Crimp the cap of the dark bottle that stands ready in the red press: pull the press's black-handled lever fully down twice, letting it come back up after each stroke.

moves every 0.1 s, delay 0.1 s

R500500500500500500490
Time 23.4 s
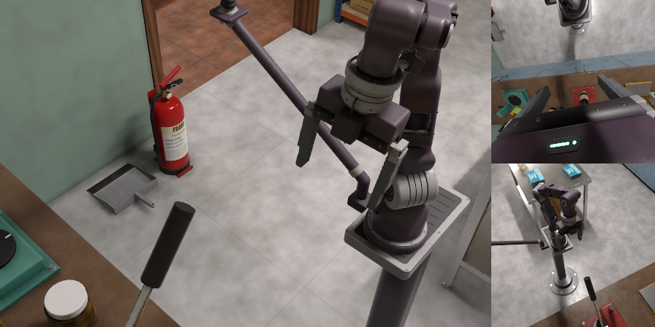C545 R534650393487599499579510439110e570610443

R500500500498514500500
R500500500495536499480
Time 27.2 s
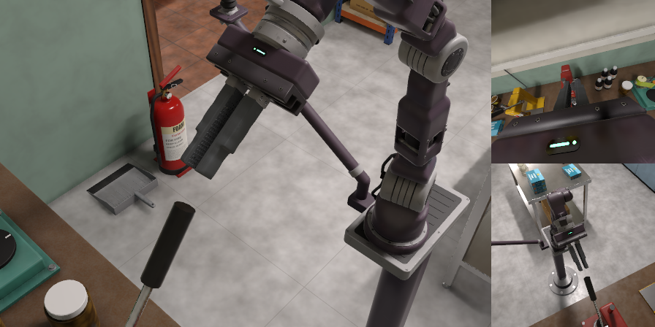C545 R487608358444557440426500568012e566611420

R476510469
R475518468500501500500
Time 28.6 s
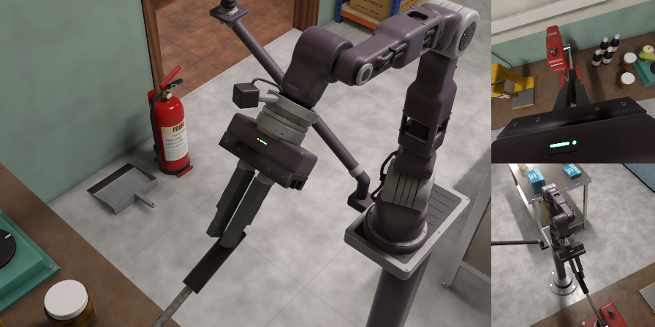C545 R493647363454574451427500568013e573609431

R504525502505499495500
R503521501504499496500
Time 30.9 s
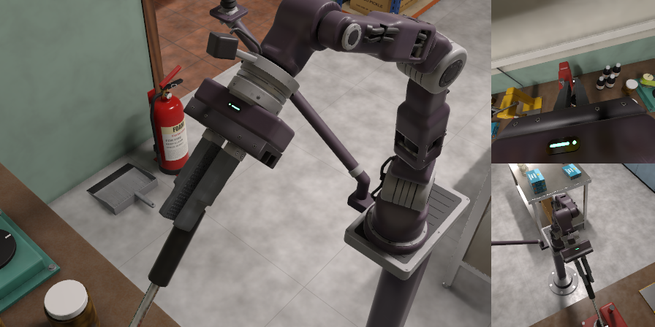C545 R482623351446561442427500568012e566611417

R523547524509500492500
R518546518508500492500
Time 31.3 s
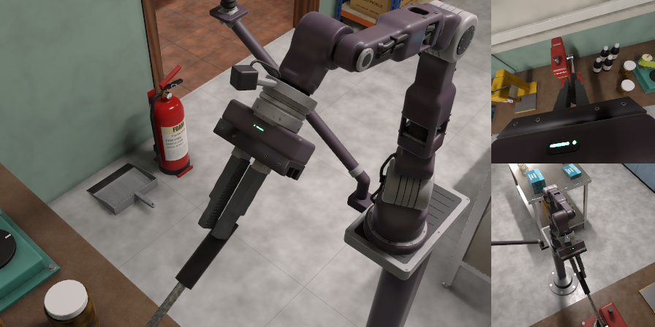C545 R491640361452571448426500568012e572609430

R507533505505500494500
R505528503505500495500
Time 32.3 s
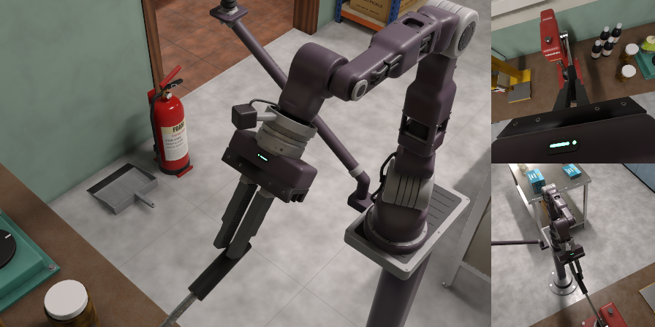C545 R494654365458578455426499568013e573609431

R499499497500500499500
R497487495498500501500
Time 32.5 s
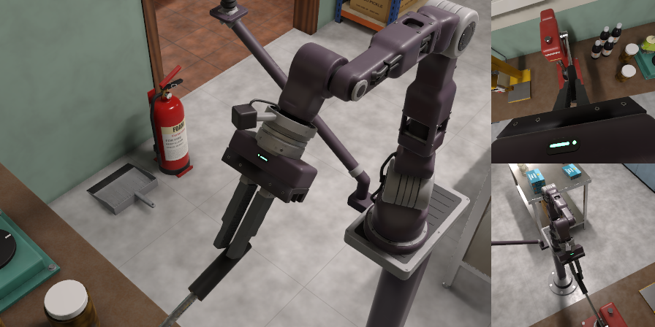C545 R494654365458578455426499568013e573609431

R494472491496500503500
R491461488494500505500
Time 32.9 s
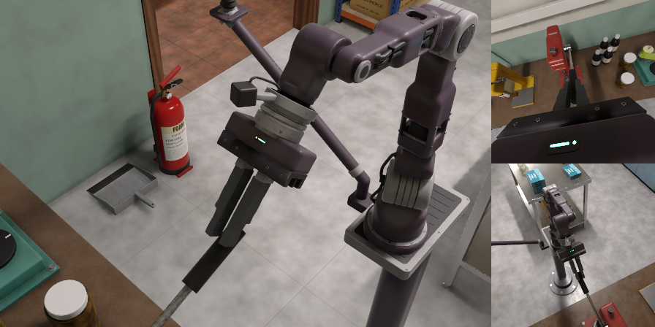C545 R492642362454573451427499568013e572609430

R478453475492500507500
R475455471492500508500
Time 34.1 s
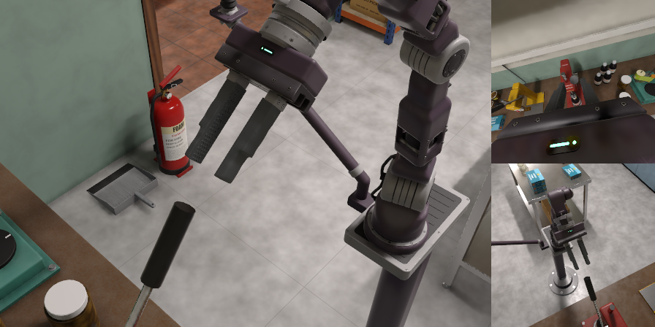C545 R492610362448565444427500568046e566611419

R517514517510500491540
R507507507505500496540
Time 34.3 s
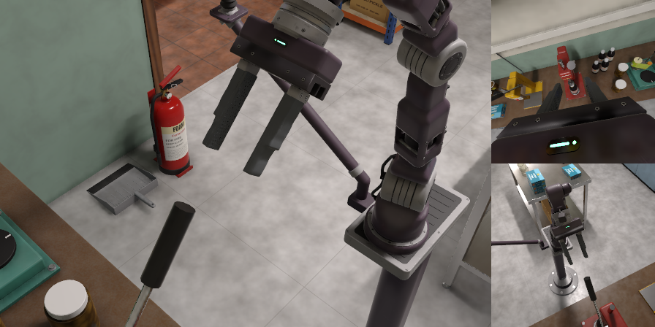C545 R497614367454574450427500568064e565611418

R501503501502500498524
hold
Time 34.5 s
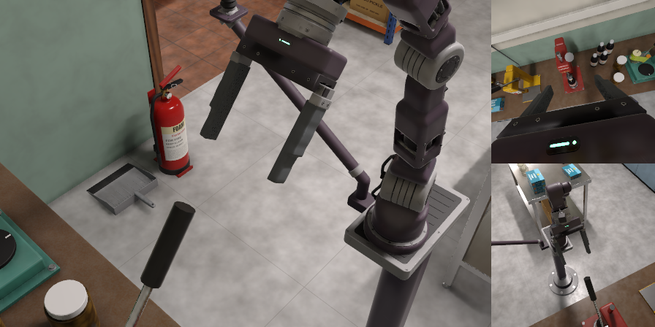C545 R499615369457577453427500568104e564612417

hold
hold
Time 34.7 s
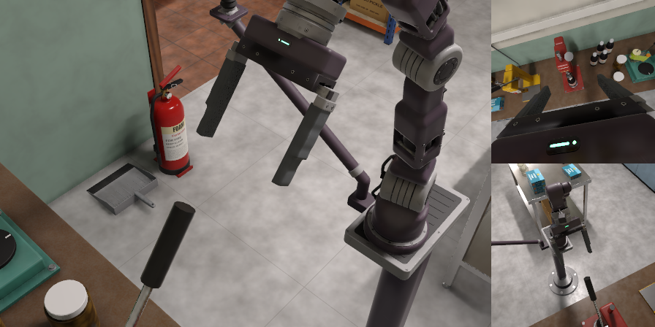C545 R499615369457578454427500568110e563612416

hold
hold
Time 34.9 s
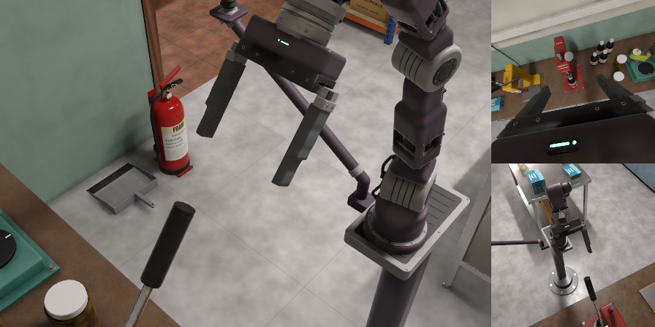C545 R499615369457578454427500568110e563612416

hold
hold
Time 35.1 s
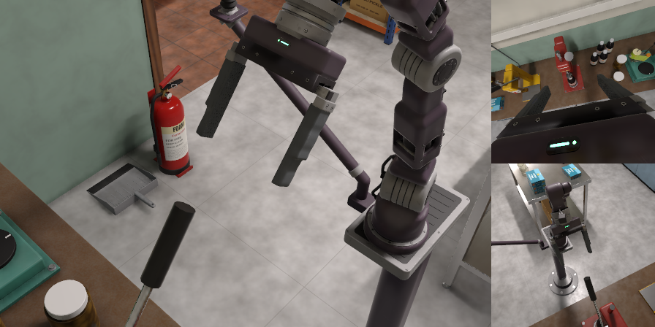C545 R499615369457578454427500568110e563612416

hold
hold
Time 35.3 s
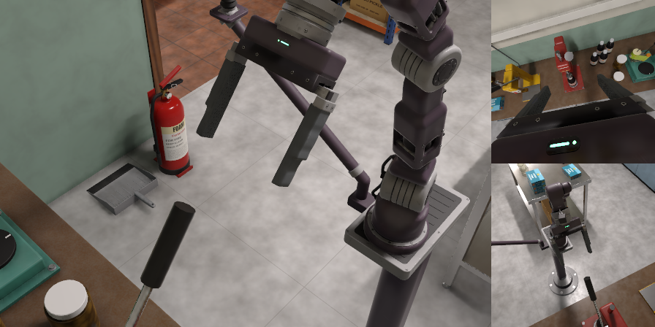C545 R499615369457578454427500568110e563612416

hold
hold
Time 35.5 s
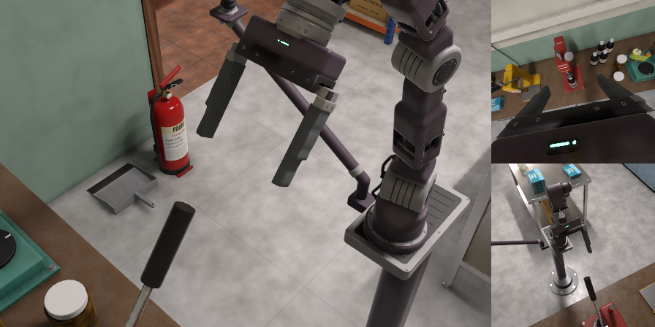C545 R499615369457578454427500568110e563612416

done
